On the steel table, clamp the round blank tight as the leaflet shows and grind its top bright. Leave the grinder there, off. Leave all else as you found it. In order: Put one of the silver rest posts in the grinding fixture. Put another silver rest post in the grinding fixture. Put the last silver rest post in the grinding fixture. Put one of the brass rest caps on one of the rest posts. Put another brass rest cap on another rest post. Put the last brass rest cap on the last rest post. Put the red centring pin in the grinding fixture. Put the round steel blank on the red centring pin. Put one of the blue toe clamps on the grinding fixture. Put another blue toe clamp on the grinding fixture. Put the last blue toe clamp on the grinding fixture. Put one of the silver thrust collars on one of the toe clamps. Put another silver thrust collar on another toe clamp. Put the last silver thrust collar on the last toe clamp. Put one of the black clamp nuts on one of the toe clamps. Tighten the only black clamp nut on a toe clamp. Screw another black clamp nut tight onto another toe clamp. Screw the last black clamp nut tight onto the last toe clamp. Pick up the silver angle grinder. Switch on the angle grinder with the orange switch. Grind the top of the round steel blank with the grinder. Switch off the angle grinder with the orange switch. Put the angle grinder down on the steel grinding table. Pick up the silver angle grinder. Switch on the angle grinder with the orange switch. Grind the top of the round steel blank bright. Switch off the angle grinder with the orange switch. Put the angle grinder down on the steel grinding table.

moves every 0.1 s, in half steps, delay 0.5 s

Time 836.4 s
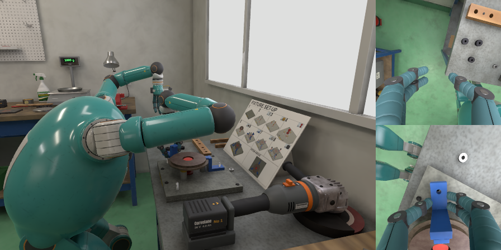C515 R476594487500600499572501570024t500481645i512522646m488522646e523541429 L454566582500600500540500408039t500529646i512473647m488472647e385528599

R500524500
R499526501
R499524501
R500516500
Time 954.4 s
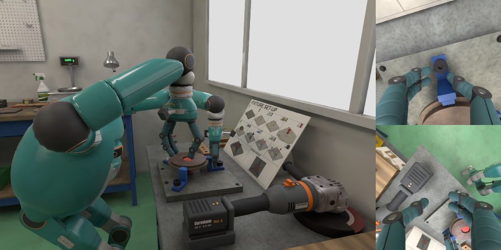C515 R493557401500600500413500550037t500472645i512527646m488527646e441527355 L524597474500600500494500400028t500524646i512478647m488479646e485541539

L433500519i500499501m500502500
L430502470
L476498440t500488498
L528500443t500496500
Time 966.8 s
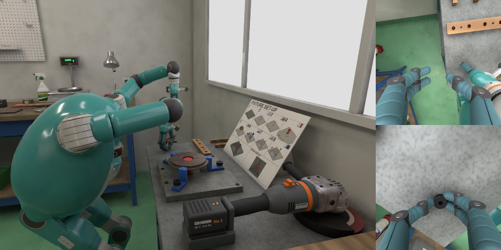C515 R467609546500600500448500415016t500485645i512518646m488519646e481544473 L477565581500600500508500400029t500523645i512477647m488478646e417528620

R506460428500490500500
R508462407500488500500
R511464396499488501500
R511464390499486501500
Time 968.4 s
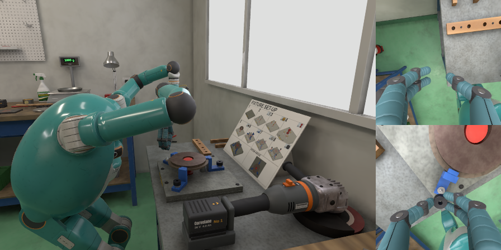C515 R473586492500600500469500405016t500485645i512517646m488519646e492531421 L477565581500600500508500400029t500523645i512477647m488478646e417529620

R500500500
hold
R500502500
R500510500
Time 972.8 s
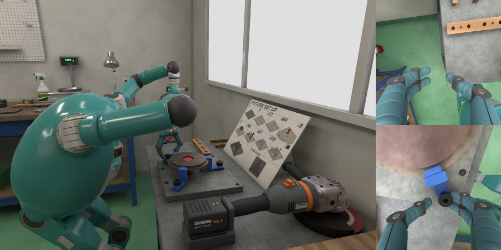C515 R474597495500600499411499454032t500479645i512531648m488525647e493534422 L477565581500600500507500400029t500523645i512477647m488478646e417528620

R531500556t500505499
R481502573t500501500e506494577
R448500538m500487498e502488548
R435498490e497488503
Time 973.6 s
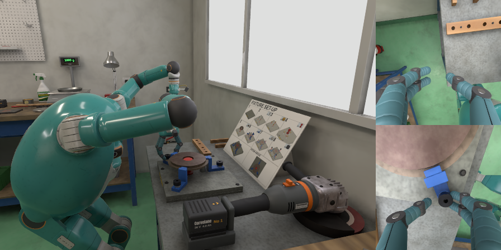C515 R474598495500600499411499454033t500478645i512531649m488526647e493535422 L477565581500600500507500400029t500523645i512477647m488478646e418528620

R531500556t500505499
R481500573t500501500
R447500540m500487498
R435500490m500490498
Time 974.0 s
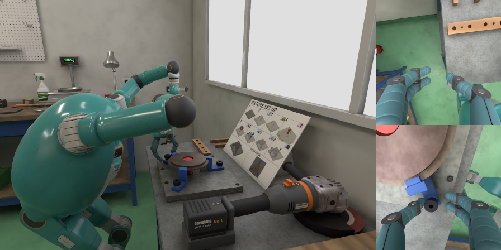C515 R472597486501600500411501454034t500470646i512521646m488521646e492533416 L477565582500600500508500400029t500523645i512477647m488478646e417528620

R469500444i500494499m500497500
R519500433i500498500e491496423
R556504458m500501500
R563502509t500513497m500501500
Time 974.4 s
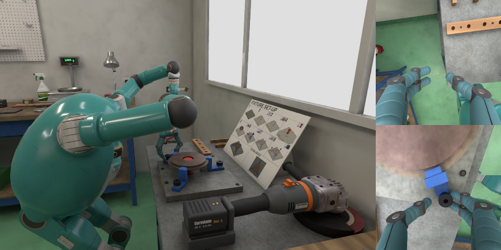C515 R474597495500600499411499454033t500478645i512531648m488526647e493535422 L477565581500600500507500400029t500523645i512477647m488478646e418528620

R531500556t500504499
R483500572t500501500
R447500537m500487498
R434500491t500499500m500490498
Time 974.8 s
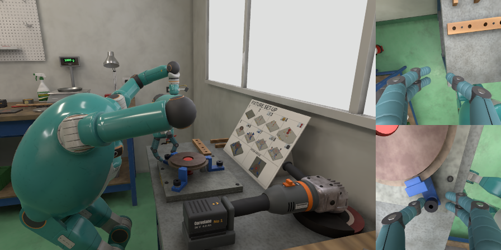C515 R472597486501600500411501454033t500471647i512522646m488521647e492534416 L477565582500600500508500400029t500523645i512477647m488478646e417528620

R469502447m500497499
R519500433
R558502456t500508499m500501501
R568502502t500513498e499502490
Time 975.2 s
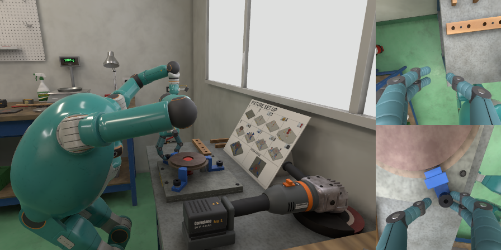C515 R474597495500600499411499454034t500478645i512531648m488526647e493535422 L477565581500600500507500400029t500523645i512477647m488478646e417528620

R549500520t500505499
Rt500501500m500498499
Rt500499500m500491498
Rm500487497
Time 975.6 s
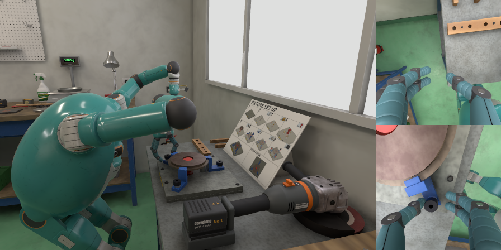C515 R472597486501600500411501454034t500470646i512522647m488521646e493534416 L477565582500600500508500400029t500523645i512477647m488478646e417528620

R501500510m500486496
R486500541m500484496
R466500568m500482495
R445498541m500478495
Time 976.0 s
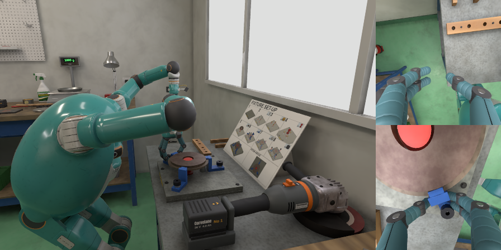C515 R479597488500600499411499454032t500478645i512523647m488532649e492535415 L477565581500600500507500400029t500523645i512477647m488478646e418529620

R435498493m500483495 L501502504
R469500444m500501501
R519500433m500507503
R556504458m500509504
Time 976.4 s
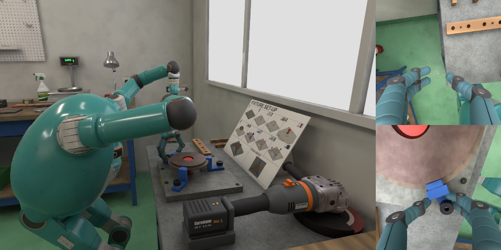C515 R477598492500600499411499454034t500477645i512524647m488532648e493535418 L477565581500600500507500400029t500523645i512477647m488478646e418529620

R563502509t500513498m500506502
R531500556t500505499
R483500572t500501500e506494577
R448500538t500499500m500487497e502488548
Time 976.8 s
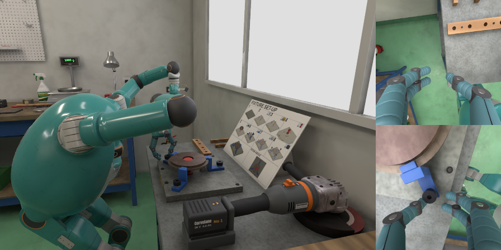C515 R470597488501600500411501454035t500467647i512522647m488516645e493534416 L477565582500600500508500400029t500523645i512477647m488478646e417529620

R435500493m500490498e499488501
R469502444i500493498m500497499e494496453
R519498433i500498499e492502422
R555504456m500501500e494506448
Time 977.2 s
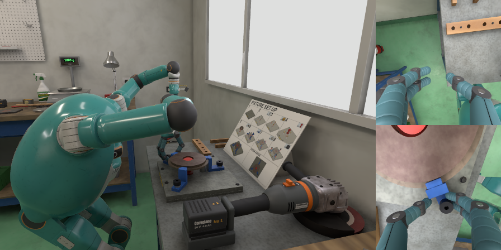C515 R477598492499600499411499454033t500478645i512525647m488533649e493536418 L477565581500600500507500400029t500523645i512477647m488478646e418529620

R563502509t500513498e501506499
R530500557t500504499
R481500573t500501500i500501501
R448500538t500499500m500487498
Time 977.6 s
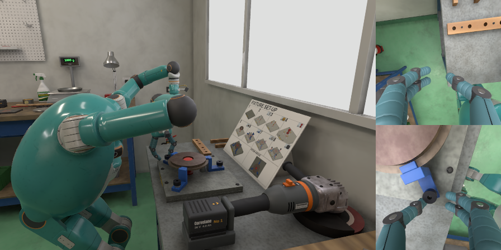C515 R471598487501600500411501454037t500467647i512521646m488521646e493534416 L477565582500600500508500400029t500523645i512477647m488478646e417529620

R437500491i500491498m500491498
R469500444i500493499m500497500
R517500431i500498499m500500501
R556504458m500501501
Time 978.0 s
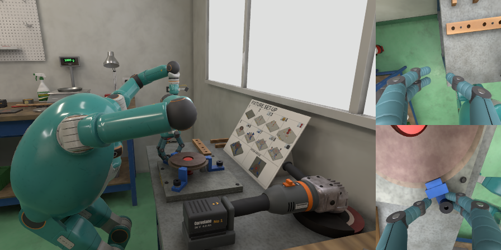C515 R475598493499600499411499454035t500478645i512531648m488529647e493535422 L477565581500600500507500400029t500523645i512477647m488478646e417528620

R566502509t500513498m500501500
R531500556t500505499
R481500573t500501500e506494577
R448500538m500486497e502488548
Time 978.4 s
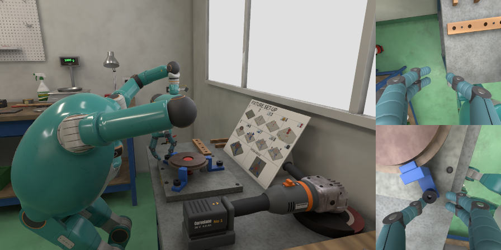C515 R470598488501600501411501454038t500466647i512522647m488521646e493535416 L477565582500600500508500400029t500523645i512477647m488478646e417528620

R434500491i500490499m500490498e497488506
R467500445t500499500m500497500e496494449
R519500433i500498500e492502422
R558504456t500508498m500501500e494508450
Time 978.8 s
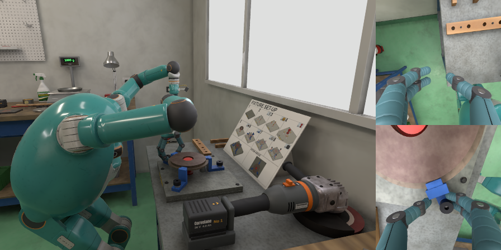C515 R476598493499600499411499454035t500478645i512531648m488529648e493536422 L477565581500600500507500400029t500523645i512477647m488478646e418529620

R565502507t500513498m500501500
R531500556t500504499
R481500573
R447500540t500499500m500486498
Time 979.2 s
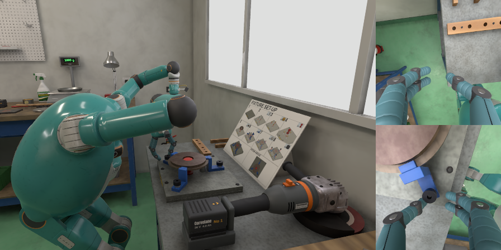C515 R469597490501600501411502454038t500466647i512522647m488521646e493534420 L477565582500600500508500400029t500523645i512477647m488478646e417528620

R434498494m500489498
R469500447i500494499m500497500
R519500433
R559504455t500507499i500499500m500501500
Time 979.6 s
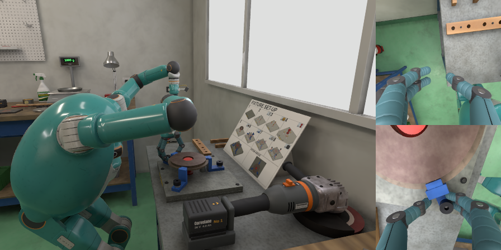C515 R477598492500600499411499454033t500478645i512523647m488534648e493536418 L477565581500600500507500400029t500523645i512477647m488478646e418528620

R566502506t500513498e500504497
R530500555t500505499e506496552
R481500573t500501500
R447500540t500499500m500486498
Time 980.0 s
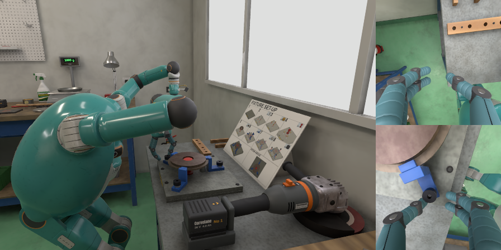C515 R469597490501600501411502454038t500467647i512522647m488521647e493535420 L477565582500600500508500400029t500523645i512477647m488478646e417528620

R434498494m500489498
R469500447i500494498m500497499
R514500434i500498499
R534504463m500501501
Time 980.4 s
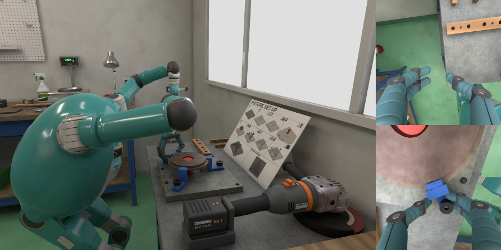C515 R477598492500600499411499454033t500478645i512524647m488533648e493536418 L477565581500600500507500400029t500523645i512477647m488478646e418528620

R522502515t500513498m500501501
R512500533t500509498
R504500518t500506499
Rt500501500
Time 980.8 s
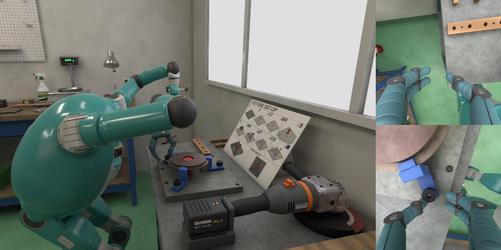C515 R469598491501600502412502453037t500467647i512522646m488520646e493535421 L477565582500600500508500400029t500523645i512477647m488478646e417528620

Rt500498500
R500500500500492500500
R500498500500456500500t500498500
R500496500499416501500e501506499
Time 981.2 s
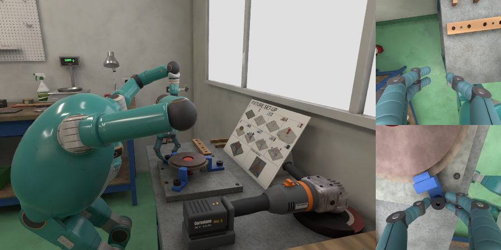C515 R473598491500600500411500454026t500479645i512521646m488522647e493536419 L477565582500600500507500400029t500523645i512477647m488478646e418528620

R500498500499398501500
R500498500499402501500t500503500i500497500m500495499
R500498500500438500500t500504500i500496500m500494499
Rm500494500
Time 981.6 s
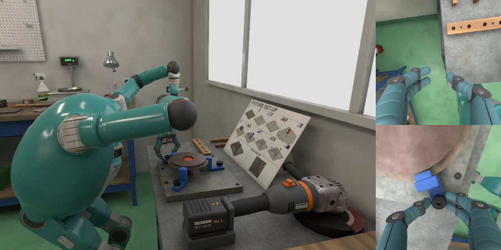C515 R473598491500600500414500448027t500478645i512521646m488522647e493536419 L477565581500600500507500400029t500523645i512477647m488478646e417528620

Ri500496500m500499500
Rt500499500i500496500m500501500
Ri500496500
Rt500506498i500497499m500494498
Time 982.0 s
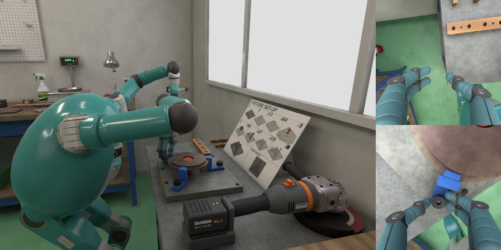C515 R473597491500600500467500406025t500478645i512520646m488520647e494538419 L477565581500600500507500400029t500523645i512477647m488478646e417528620

Rt500515495i500491496m500487496
R500500500500504500500t500516494i500490496m500487496
R500500500500526500500t500516494i500489496m500487496
R500500500500552500500t500517493i500488495m500487495
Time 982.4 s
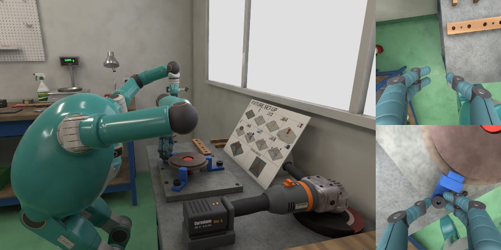C515 R473597491500600500471500404022t500479646i512517647m488519647e494538419 L477565581500600500508500400029t500523645i512477647m488478646e417528620

R500500500500570500500t500519491i500486494m500485494e496484498
R500500500501578499500t500521490i500486494m500482493
R499498501501582499500t500523489i500486494m500480492
R499498501501582499500m500479491
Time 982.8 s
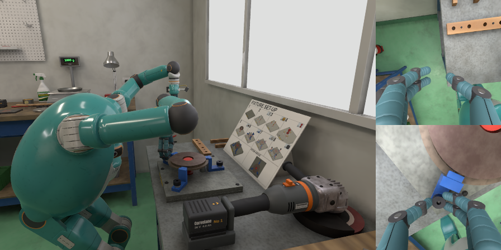C515 R473597491500600500467500406018t500481645i512516646m488516646e494538419 L477565581500600500508500400029t500523645i512477647m488478646e417528620

R496498504503576500500i500488495m500478491
R496498507503564500500i500490495m500477490
R497498508503538500500i500492497m500476490
Ri500495498
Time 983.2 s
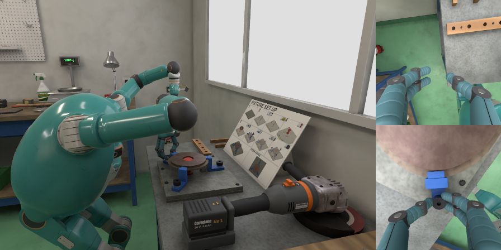C515 R474598490500600500424500435016t500482645i512513645m488518647e493536419 L477565581500600500508500400029t500523645i512477647m488478646e417528620

Rm500474489
hold
Rt500516493i500497498m500480492
Rt500506498i500499499m500493498 L499492501
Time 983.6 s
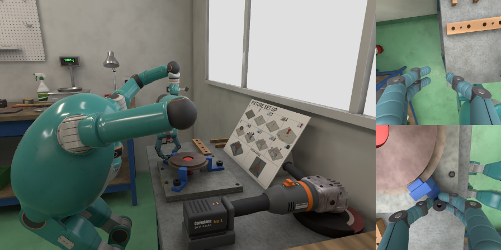C515 R474598489500600499402500480013t500483644i512508644m488519647e493535418 L477565581500600500507500400029t500523645i512477647m488478646e418528620

R497496511t500499500i500501500m500501500 L500480503
R497488511t500498500i500502500m500502500 L506466497500498500500
R497476511500502500500t500497500i500503500m500503500 L513458490500496500500t500505500i500496500m500495500
R501460513500506500500t500497500i500502500m500503500e494470506 L535466473500494500500t500513500i500487500m500487500
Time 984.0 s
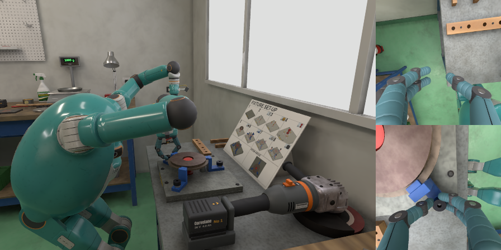C515 R474598489500600499402500482013t500483644i512508644m488519647e493534418 L477565581500600500507500400029t500523645i512477647m488478646e417528620

R507448513501512499500t500497500i500502499m500503500 L556482452500490500500t500521500i500480500m500479500
R524444519501532499500t500488501i500516501m500510500 L577496436500484500500t500525500i500475500m500475500
R539444529501554501500t500480501i500526502m500517500 L585504427500482500500t500524500i500473500m500473500e596490453
R548446542501572501500i500523502 L588508425500482500500t500520500i500479500m500479500e595488443
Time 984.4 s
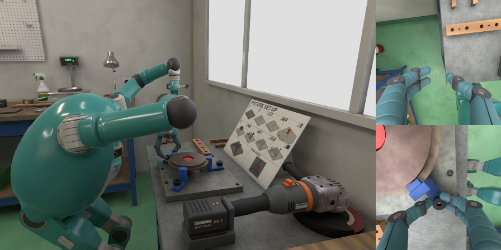C515 R473595490500600499401500483020t500480644i512513645m488522647e493533419 L478558580500600500509500400030t500524645i512477647m488477646e421527619

R555446550501582499500i500515500 L588506425501482499500t500513499
R559448551500588497500i500507500 L588506425499482499500i500495499
R561450550501588499500 L587508426499484499500t500503500e571482427
R557452548501582499500 L578508434500486497500t500501500e557478429
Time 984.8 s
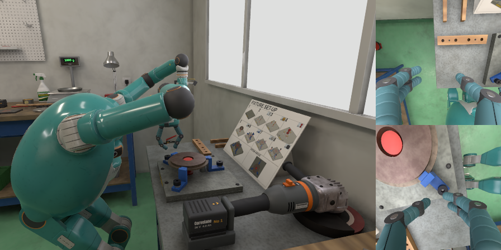C515 R478584495500600500400500507042t500469645i512525646m488531647e491526422 L494556567499600500519500402083t500551646i512451647m488450647e441525612

R551456542501574499500 L567504442500486497500
R535466531501554499500 L546504462499490499500
R524480519501534499500 L529502478500494497500
R511492509501516499500 L513500490
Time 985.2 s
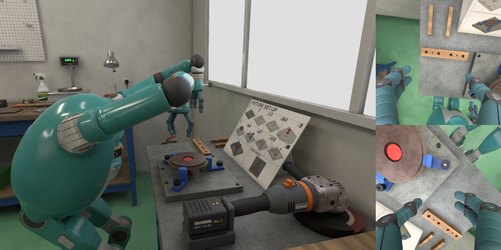C515 R489574505500600500420500559064t500459646i512539646m488540647e489520429 L511558553499600500531500405107t500563645i512439647m488438647e456524601

L504500496500500500500
L500500500
hold
hold
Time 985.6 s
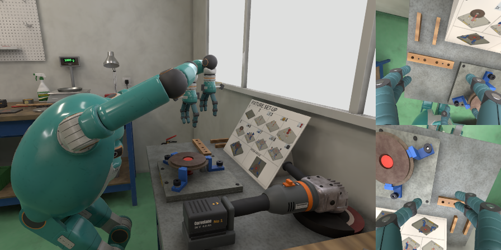C515 R499565513499600500459500591064t500459646i512540647m488540647e486515440 L524559542500600500540500408108t500563645i512438646m488438647e468522585

B501498500
B501496499
B502492498
B504489497
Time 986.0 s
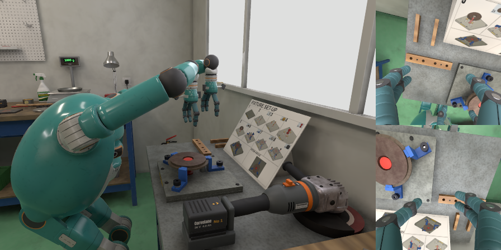C515 R500565513500600500461500592064t500459646i512540647m488540647e486515441 L525559541500600500540500408108t500563645i512438646m488438647e468522585

B505485496
B506482495
B507479494
B508477494
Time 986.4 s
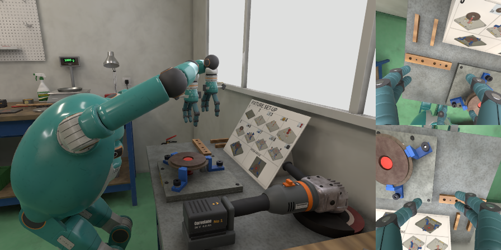C515 R500565512500600500461500592064t500459646i512540647m488540647e486515438 L525559540500600500539500408108t500563645i512438646m488438647e469522583

B508475493
R500500500 B509472492
B510469492
B511467492
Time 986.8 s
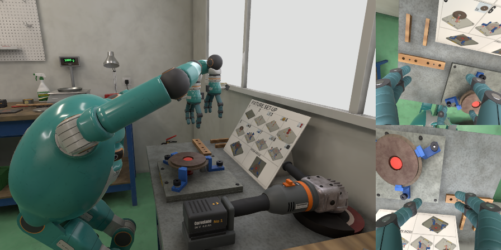C515 R504565502500600500462500592064t500459646i512540647m488540647e489515430 L529559530500600500538500407108t500563645i512438646m488438647e474522574

B511466491
B511465490
B512463490
B513462490
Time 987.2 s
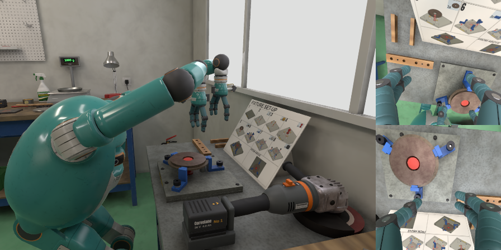C515 R509565488500600500464500593064t500459646i512540647m488540647e492515415 L535559515500600500536500407108t500563645i512438646m488438647e481522560

B513462490
B512461490
B512461490
B512461490
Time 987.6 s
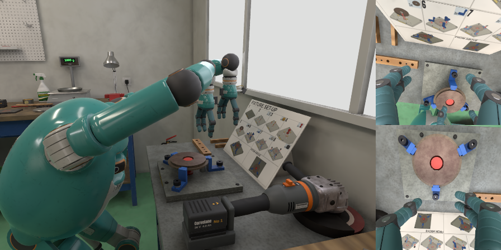C515 R514565472500600500466500594064t500459646i512540647m488540647e495515402 L541559498500600500533500406108t500563645i512438646m488438647e487522547

B513462489
B513463490
B512464490
B511465491
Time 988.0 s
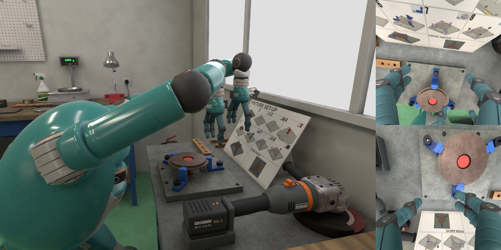C515 R521565451500600500469500595064t500459646i512540647m488540647e500515382 L549559477500600500531500405108t500563645i512438646m488438647e496522527

B511466491
B510468492
B510470492
B509473492
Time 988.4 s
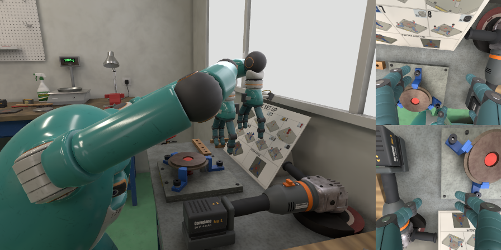C515 R527565431500600500472500596064t500459646i512540647m488540647e503515362 L555559455500600500528500404108t500563645i512438646m488438647e504522508

B508475493
B507478494
B506481495
B506483496
